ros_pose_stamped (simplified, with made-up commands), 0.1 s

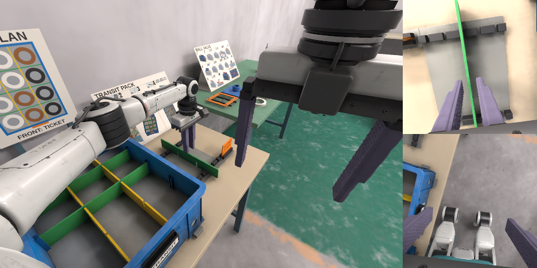R 371 15 1088, 0 0 -100, 0 -100 0, 128. L 629 351 814, -1 1 -100, -99 17 1, 24. Base. Camera 148 41 1292, 72 38 -58, 47 -89 0
right_pose: {position: {x: 0.3714, y: 0.0153, z: 1.0880}, orientation: {x: 1.000, y: 0.000, z: 0.000, w: 0.000}}
right_gripper: {position: 0.1280}
left_pose: {position: {x: 0.6293, y: 0.3514, z: 0.8139}, orientation: {x: 0.644, y: -0.765, z: -0.006, w: 0.003}}
left_gripper: {position: 0.0237}
base: {forward: 0.0000, left: 0.0000, turn_left: 0.000}

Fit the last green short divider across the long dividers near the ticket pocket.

right_pose: {position: {x: 0.3713, y: 0.0154, z: 1.0880}, orientation: {x: 1.000, y: 0.000, z: 0.000, w: 0.000}}
left_pose: {position: {x: 0.6315, y: 0.3514, z: 0.8129}, orientation: {x: 0.643, y: -0.766, z: -0.004, w: -0.002}}
